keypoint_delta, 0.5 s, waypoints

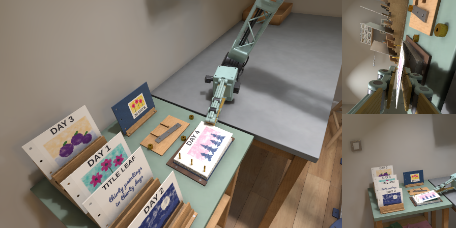R 108 523 556, -40 14 -90, 8 99 12, 14. Base. Camera 574, -5 66 75, 100 7 0

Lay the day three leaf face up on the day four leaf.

R432439519506511499484506511 B500500500
